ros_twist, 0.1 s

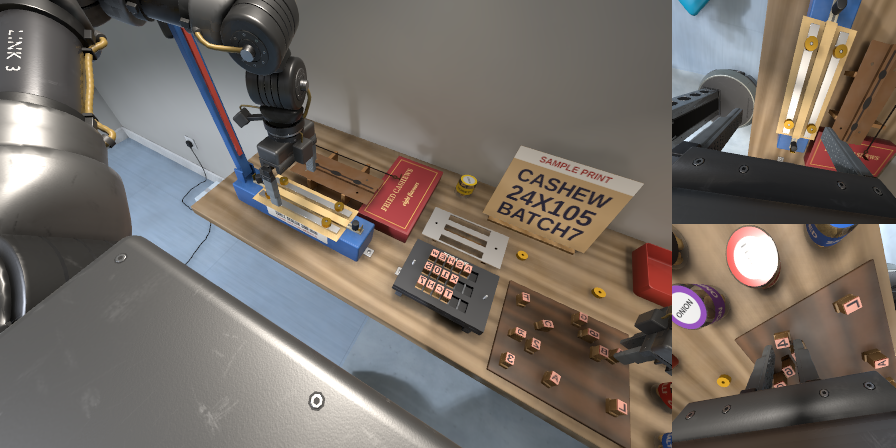R 510 -379 49, 0 0 -100, -95 31 0, 27. L 431 330 209, 0 0 -100, 100 -2 0, 110. Base. Camera 114 38 619, 52 31 -80, 51 -86 0

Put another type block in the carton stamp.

right_twist: {linear: {x: 0.000, y: 0.000, z: 0.000}, angular: {x: 0.00, y: 0.00, z: 0.00}}
right_gripper: {position: 0.027}
left_twist: {linear: {x: 0.000, y: 0.000, z: 0.000}, angular: {x: 0.00, y: 0.00, z: 0.00}}
left_gripper: {position: 0.110}
cmd_vel: {linear: {x: 0.000, y: 0.000}, angular: {z: 0.00}}
